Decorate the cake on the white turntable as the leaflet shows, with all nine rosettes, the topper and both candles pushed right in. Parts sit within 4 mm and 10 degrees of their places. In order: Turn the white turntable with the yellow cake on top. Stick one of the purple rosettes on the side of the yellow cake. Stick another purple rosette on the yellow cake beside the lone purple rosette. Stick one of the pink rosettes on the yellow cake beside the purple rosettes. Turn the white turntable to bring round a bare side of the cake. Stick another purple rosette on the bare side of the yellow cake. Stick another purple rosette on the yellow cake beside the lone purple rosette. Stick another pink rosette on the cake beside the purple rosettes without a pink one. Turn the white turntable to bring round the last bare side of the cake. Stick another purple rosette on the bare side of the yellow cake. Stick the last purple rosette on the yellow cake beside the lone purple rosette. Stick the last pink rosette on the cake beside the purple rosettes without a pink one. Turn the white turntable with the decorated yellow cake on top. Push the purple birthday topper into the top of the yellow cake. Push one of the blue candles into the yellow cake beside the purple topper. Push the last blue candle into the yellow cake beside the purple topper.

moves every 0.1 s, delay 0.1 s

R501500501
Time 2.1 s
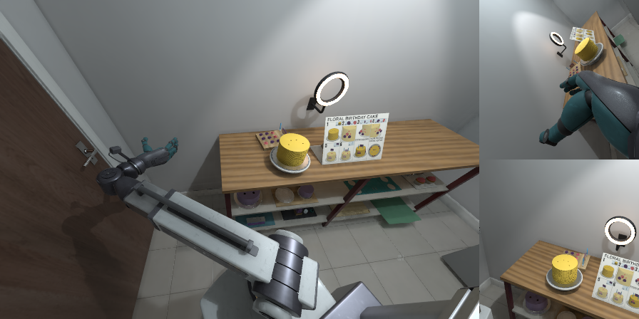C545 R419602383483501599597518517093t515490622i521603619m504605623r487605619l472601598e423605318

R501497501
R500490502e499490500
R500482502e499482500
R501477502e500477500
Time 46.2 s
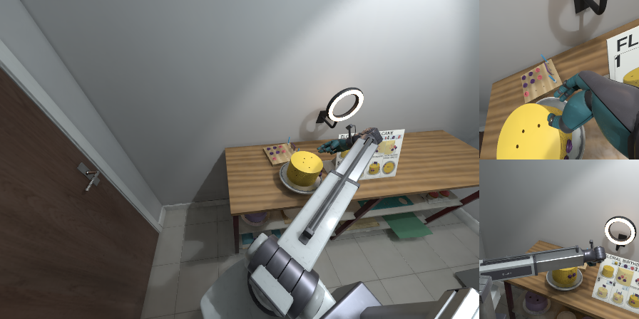C545 R612650423424564490527545585035t515522622i524572623m507573623r491532578l481532570e628610384

R464512546507488476500
R465518541508488476500
R466522537508488476500
R467525534508488476500
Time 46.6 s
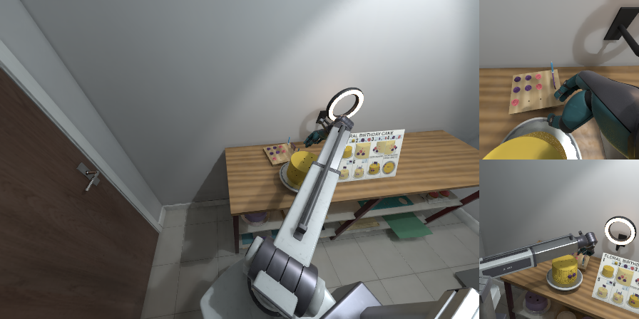C545 R601656439449585486524530593036t515522622i523573623m507573623r492532579l482532570e612609397

R468527531508488475500
R469527529507488475500
R470527527507487475500
R471529525507487476500
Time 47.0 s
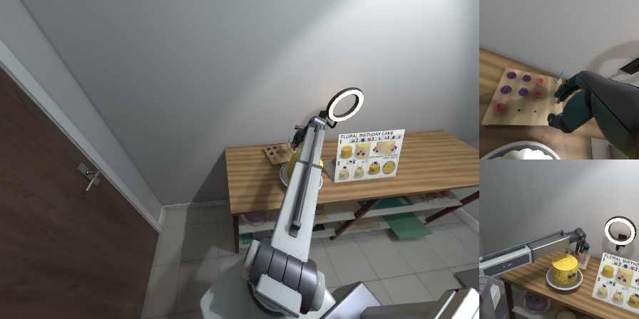C545 R590667453484598489513514598036t515522622i523573623m507573623r492532579l482532570e590615407

R475529521507488478500
R479529518507490480500
R484527512506492484500
R490523507504494488500
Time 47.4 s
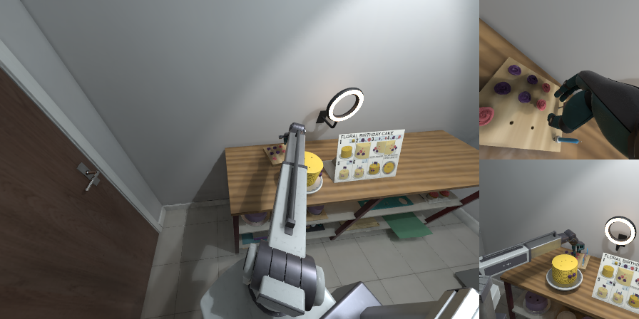C545 R582679462516599497500503600036t515522622i523573623m507573623r492532579l482532570e571626412

R495517503502496493500
R498511501501498496500
hold
hold
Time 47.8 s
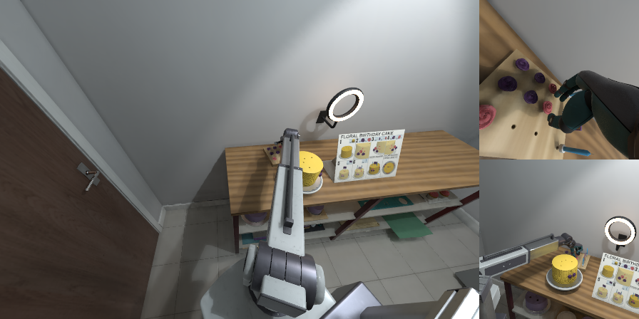C545 R580685463526597501495500600036t515522622i523573623m507573623r492532579l482532570e565633411

hold
hold
hold
R500501500
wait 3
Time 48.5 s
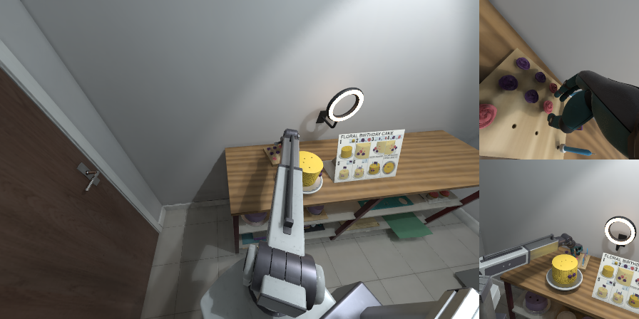C545 R581685463526597501495500600036t515522622i523573623m507573623r492532579l482532570e565634411

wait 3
R498505500t500504500i500498500m500496500
R497511499t500506500i500497500m500494500
R498512500
R499509500t500505500i500497500m500494500
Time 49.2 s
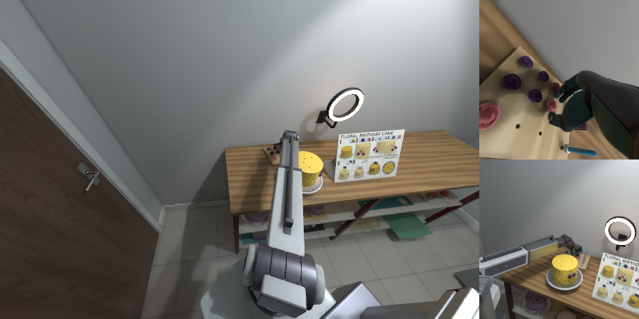C545 R580689463526597501495500600027t515527622i523571623m507568623r492532579l482532570e565637411

R499505500t500505500i500497500m500494500
Rt500505500i500497500m500494500
R499501501t500500499i500497500m500500499
Ri500497500
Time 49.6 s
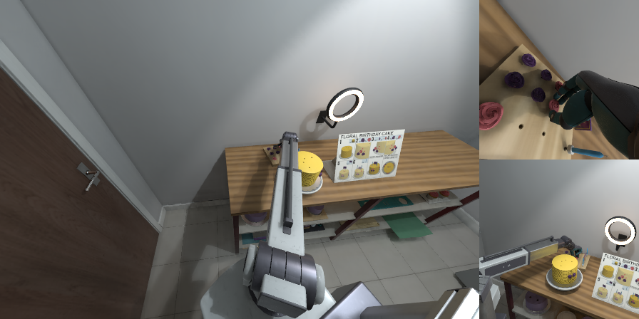C545 R580690463526597501495500600022t515529623i523567623m507565624r492532579l482532570e565638411

Ri500496500
Rt500503500i500501500m500498500
Rt500508498i500499499m499496499r500499498l501500499
Rt501510498i500498499m499495499r500499496l501499496
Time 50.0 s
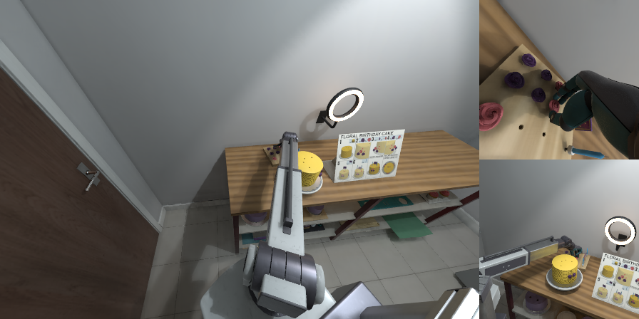C545 R580690463526597501495500600022t515529622i523567623m507565623r492532578l482532570e565638411

Rt501508498l502499496
Ri500497500r500499496l502499496
R499499500t501508498r500499496l501499496
R499493500r500499496l501499496
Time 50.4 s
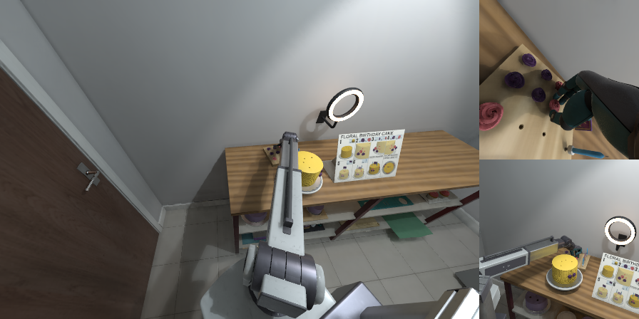C545 R580690463526597501495500600020t515530622i524566623m506565623r492530574l483531564e565638411

R499486500i499496499m500495498r500499496l501499496
R500481500501500503500r500499496l501500496
R503478498502501506500r500499496
R510473491504502513500t501509497r500499496l500500498
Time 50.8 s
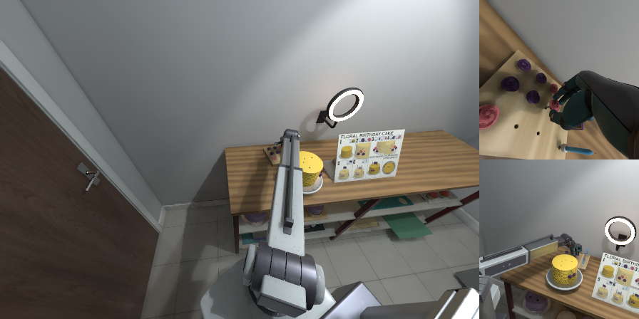C545 R580684463523597502495499600020t515530622i523566623m506564623r492529570l484530560e565634410

R518468483505503519500r500499496l500500498
R527463474506504523500t500510497m500495498r500500496
R535462468506504525500i499495499m500494498l500501499
R540464465506503525500r500500497
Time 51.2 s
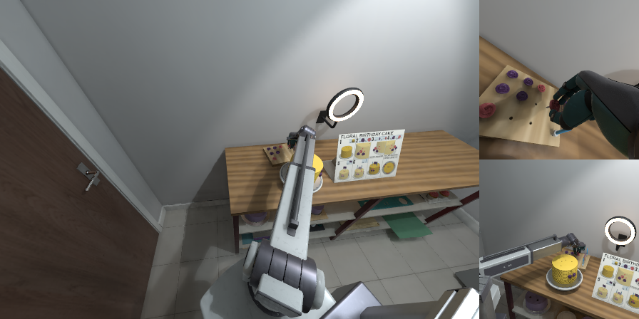C545 R590668452492599511502489599020t515530622i523566623m506564623r492528566l483531557e585622397

R543467464507503524500r500500497
R544473462506504524500
R545477459506504524500
R545482457506504524500
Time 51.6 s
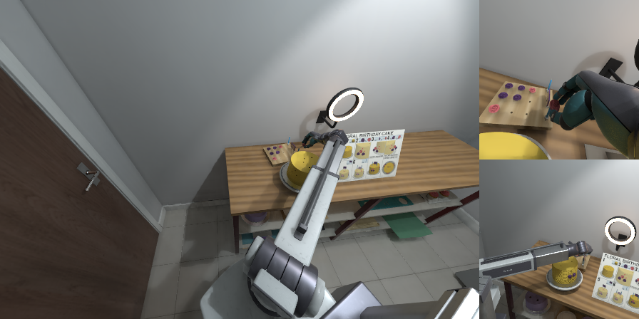C545 R604657438463591520511482598020t515530622i523566623m506564623r492528564l483531556e604618384

R543488455506503523500
R541495451506503524500
R536502448506504524500
R528509443506504526500
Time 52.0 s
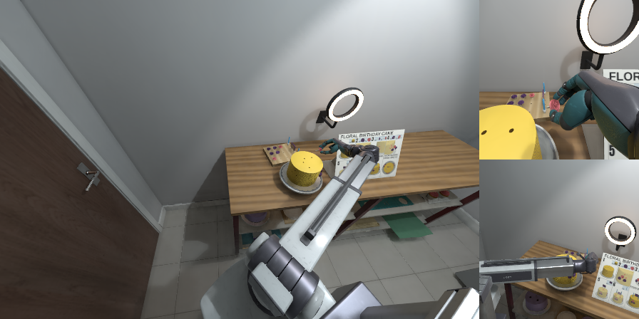C545 R621652419437571531523478595020t515530622i523566623m506564623r492528564l483531556e627623364

R518515441506503526500
R506520444506503525500
R496521450506503524500
R491518463505503520500
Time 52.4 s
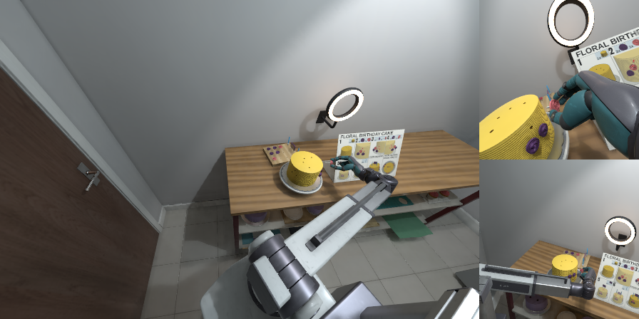C545 R626657395419541541536479591020t515530622i523566623m506564623r492528564l483531556e637639340

R489513478504502516500
R491508490502501511500
R494504497501500506500
R497501500
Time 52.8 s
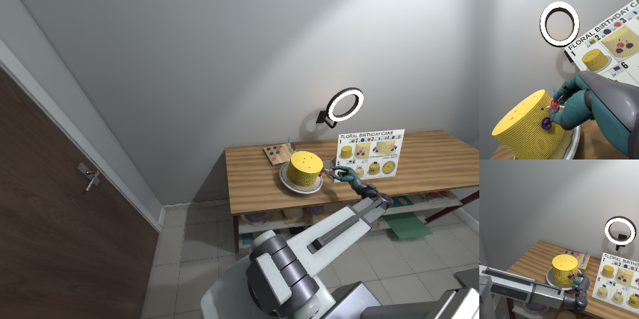C545 R623661387414521546543482589020t515530622i523566623m506564623r492528564l483531556e633652329

hold
hold
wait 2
R498499501
hold
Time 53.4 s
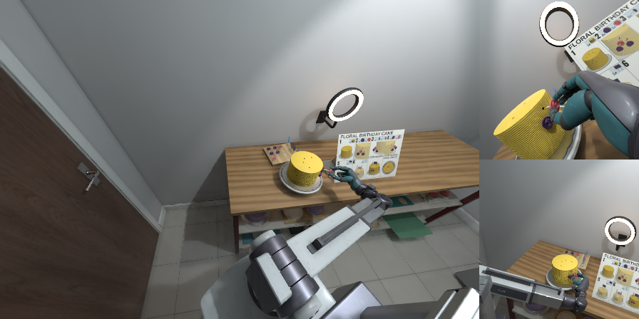C545 R622661387413520546543483589020t515530622i523566623m506564623r492528564l483531556e633653329

hold
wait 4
R498500501500500501500
R496501502501500502500
R494502502501500502500
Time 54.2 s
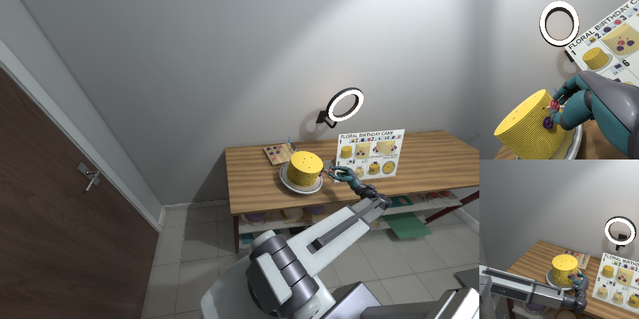C545 R621661387413519546543483589020t515530622i523566623m506564623r492528564l483531556e632654329

R495501502
R496500502500500501500
hold
R497500501
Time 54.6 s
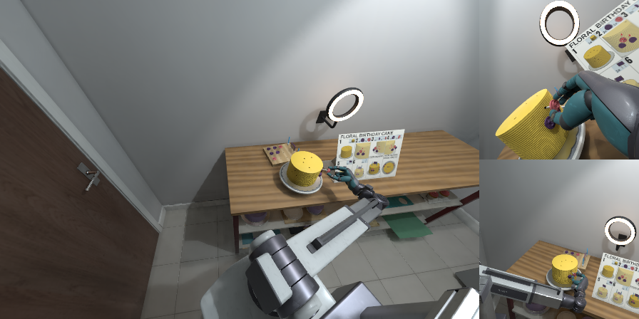C545 R620662388413517546543483589020t515530622i523566623m506564623r492528564l483531556e631655329

R497499501
R497499502
R497500502
R497500502
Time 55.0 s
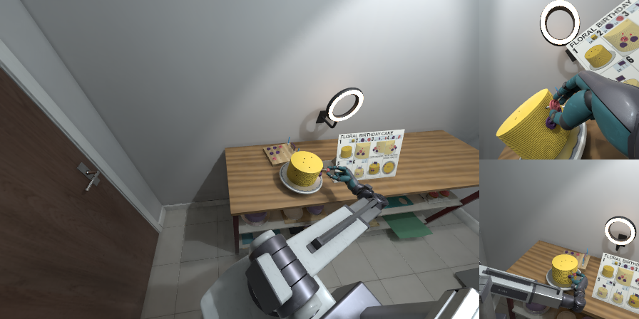C545 R619661388413517546543483589020t515530622i523566623m506564623r492528564l483531556e630655330

R496500502
R496500502
R495500502
R494499503
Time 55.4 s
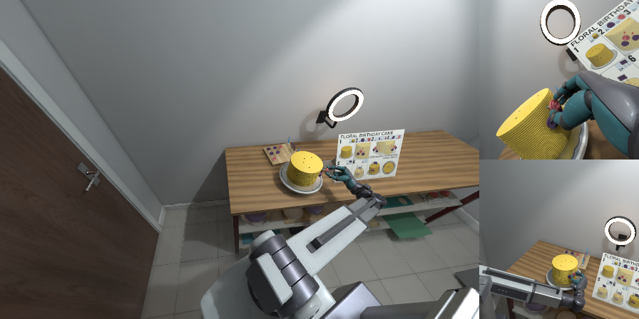C545 R618662389413517546543483589020t515530622i523566623m506564623r492528564l483531556e629655330

R493499503
R494500503
R494500503
R494500503
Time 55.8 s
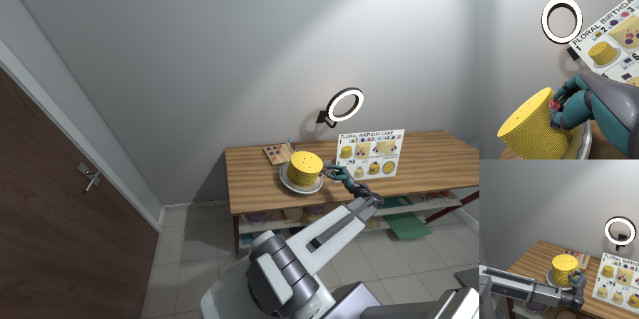C545 R616662390413517546543483589020t515530622i523566623m506564623r492528564l483531556e627655331

R495500503
R495499502
R496499502
R496500502
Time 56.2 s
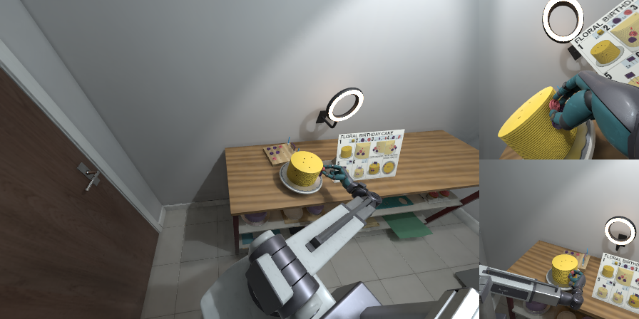C545 R614662391413517546543483589020t515530622i523566623m506564623r492528564l483531556e626655331

R497500502
R497499502
hold
R499500500
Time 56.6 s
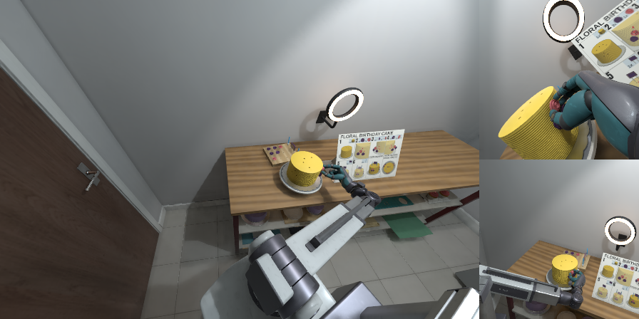C545 R614662391413517546543483589020t515530622i523566623m506564623r492528564l483531556e625655332

hold
hold
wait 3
Rt500508498i499496499m500495498
Rt500503499i500498499m500498499r500500499
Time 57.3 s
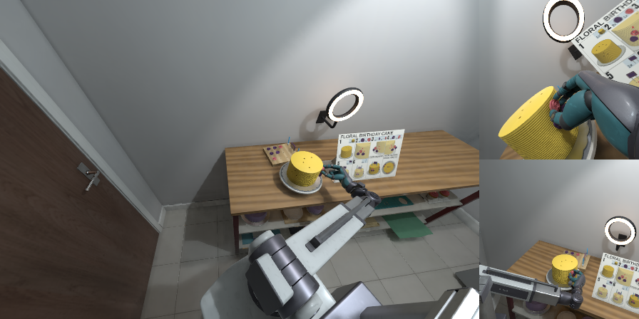C545 R614662391413517546543483589020t515530622i523566623m506564623r492528564l483531556e625655332

R498500501t500499500i500501500m500501500r500500499l501500500
Rr499500500l500500499
Rt500499500i500501500m500501500r499500500l499500500
Ri500501500m500501500r500500499l500500501
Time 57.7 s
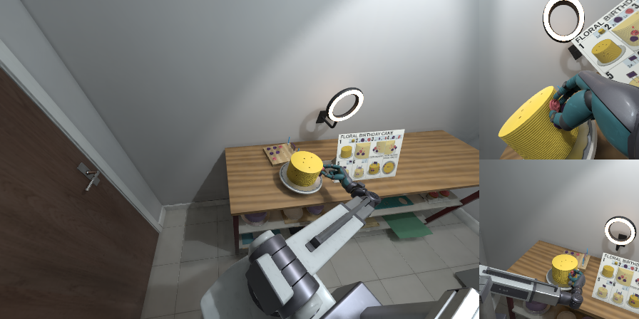C545 R613662391413517546543483589023t515529622i523567623m506566623r492528564l483531555e625655332

Rt500498500i500502500m500502500r501500500
Ri500502500
R499499501t500499500i500502500
Ri500501500
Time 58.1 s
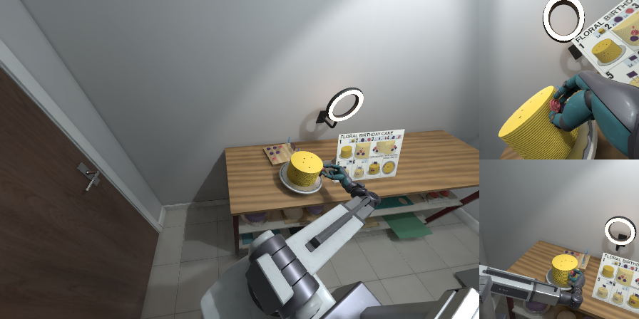C545 R613662391413517546543483589026t515527622i523569622m506568623r493528564l483531556e625655332

Rt500499500m500501500r499500503l500499504
Rl500500505
Ri500499500r499502508l500501509
Rt500498500i500501500m500502500r499501506l500501506
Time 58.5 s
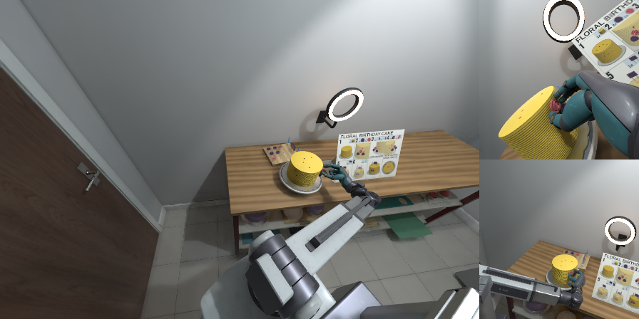C545 R613662391413517546543483589028t515527622i523570622m506569623r492528568l483531560e625655332

R505500498t500496500i500503500m500504500l500500506
R511498495499500498500m500504500r500501503l500500505
R510487495495501493500r500501503
R504473497491501488500r500501503
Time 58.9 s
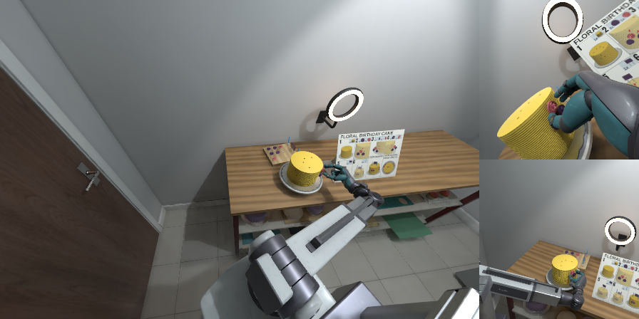C545 R617660389414522546543484589035t514523622i523572622m506573623r492530576l482531568e628651330

R488459503486501483500r500501502l500501502
R473451510483501480500l500501502
R461453515482502478500
R453461518482502477500
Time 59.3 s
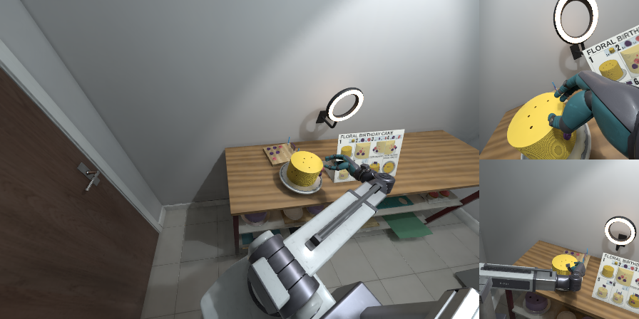C545 R608643393425554538541494591035t514523622i523573622m506573623r492531578l482532570e615620334

R449472520482502477500l500501501
R447482520482501477500
R447492518482501476500
R449500516482502477500
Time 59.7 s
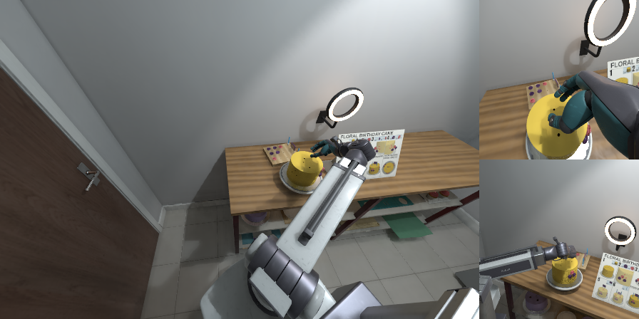C545 R590635399446581523543503590035t514523622i523573622m506573623r492531578l482532570e594603342

R451507514482502477500
R452514513481501476500
R455520510481501476500
R458525507481501477500
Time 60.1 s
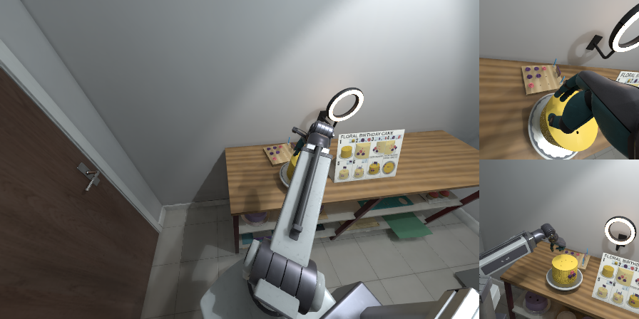C545 R571640404477597499548512587035t515523622i523573622m506573623r492531578l482532570e566595355

R462531502481502476500
R467535498482502476500
R474541492482501477500
R481546486481501477500
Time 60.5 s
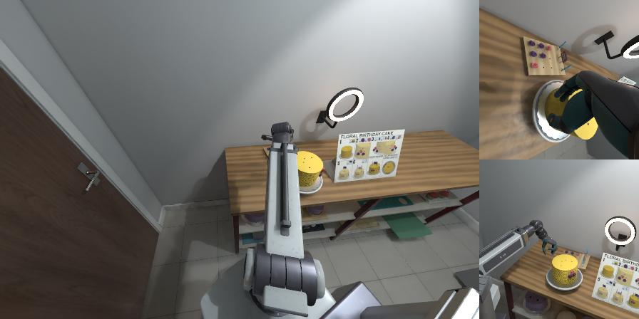C545 R557657404514594469555518581035t515523622i523573622m506573623r492531578l482532570e535607370

R492548479482501478500
R502547474484501480500
R509539476488501485500
R512530481491501490500
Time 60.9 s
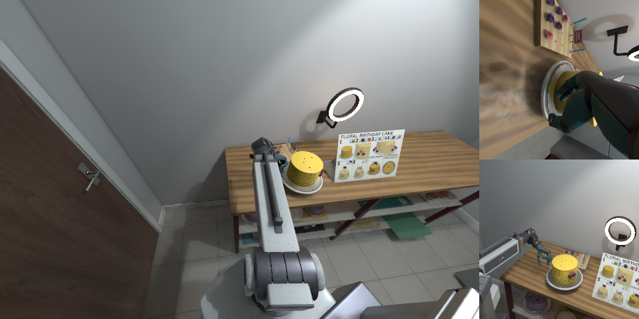C545 R558675393538577449562519576035t515523622i523573622m506573623r492531578l482532570e524628371

R510519489494501495500
R506512495497500497500
R503506499498500498500
hold
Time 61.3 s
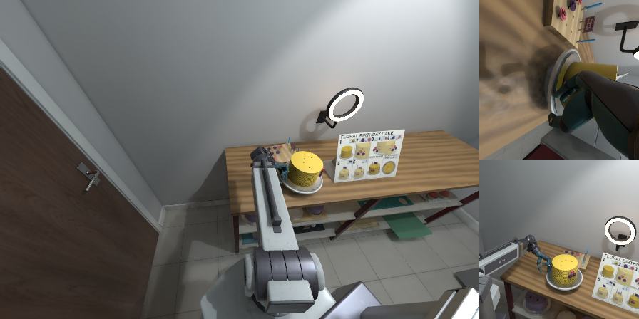C545 R560680388541572444565519573035t515523622i523573622m506573623r492531578l482532570e523632370

R500500501500500500500
hold
hold
R499501501
R499503501
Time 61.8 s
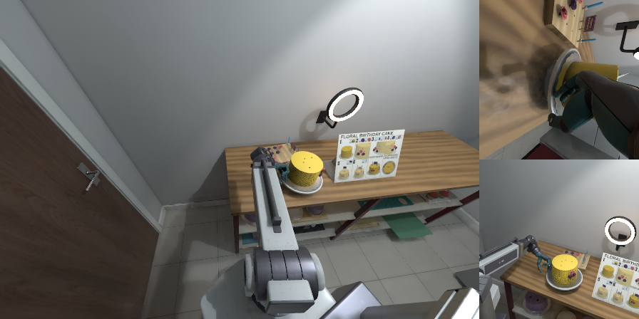C545 R561681390543572445564519574035t515523622i523573622m506573623r492531578l482532570e525634371

R500504501
R500504501
R500503501
R499499501i501501501
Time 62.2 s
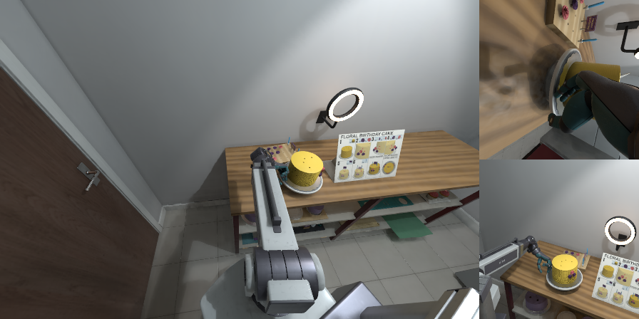C545 R560681389542572444565519573035t515523622i523572622m506573623r492531578l482532570e523634370

Ri502502501
R500500501
hold
hold
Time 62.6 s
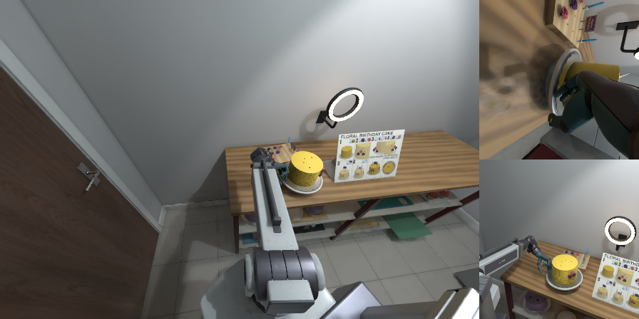C545 R561682390543572445564519574035t515523622i524572623m506573623r492531578l482532570e524635371

hold
R499501503500501500500
R498502508499502501500i500502500
R497502515499504501500
R496502522500506501500
R497501529500508500500i501504500
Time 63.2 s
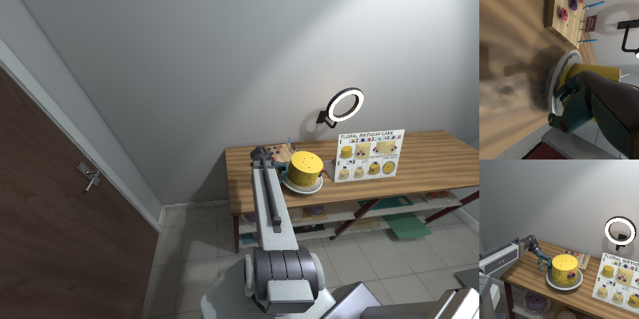C545 R559681393539572442568520570034t515523622i523571623m506573623r492531578l482532570e523634377

R499501534499509500500
R503502536500510500500i502505500
R507502536500510500500
R511502535500510500500i502506500
